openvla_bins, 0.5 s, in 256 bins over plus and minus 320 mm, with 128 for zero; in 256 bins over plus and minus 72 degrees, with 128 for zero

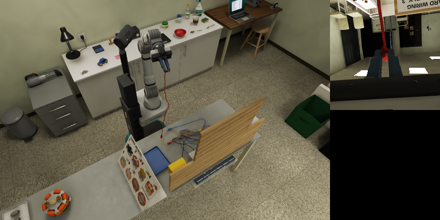R 9 -216 1074, 32 90 -29, 94 -27 21, 11. Base. Camera 1481, -1 -62 -78

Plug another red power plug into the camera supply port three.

173 109 141 135 106 107 0 128 128 128
